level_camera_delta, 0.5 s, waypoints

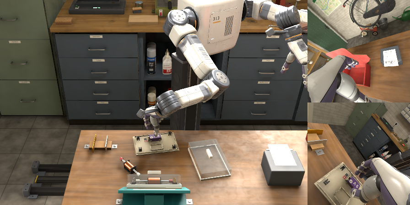R -5 939 1155, 1 100 1, -44 -1 90, 36, tips 15 21 124, 24 72 125, 6 72 125, -10 40 60, -22 40 55. L 527 706 1175, 0 100 0, -51 0 86, 96, tips 15 12 123, 21 -106 124, 4 -106 125, -13 -107 122, -28 -104 102. Base. Camera 1009, 0 57 82, 100 0 0

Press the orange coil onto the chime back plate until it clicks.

R467488440499424499501t500499500i500501500m500501500r500500505l500500503 L500500500 B500500500
